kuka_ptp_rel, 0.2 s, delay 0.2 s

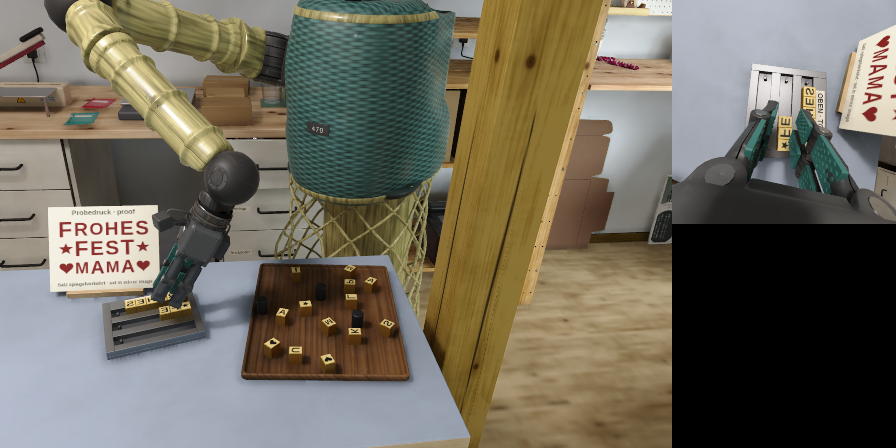R joints 110 14 60 105 -98 -83 -42, 728 15 919, 33 -37 -87, -76 -65 -1, 26. Torso joints 631. Base. Camera 1269 606 1460, -79 -40 -47, -48 88 4

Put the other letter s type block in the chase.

PTP_REL {A1 -1.37, A2 -4.61, A3 2.15, A4 -5.73, A5 8.85, A6 -4.67, A7 14.48}
GRIP(34.2)
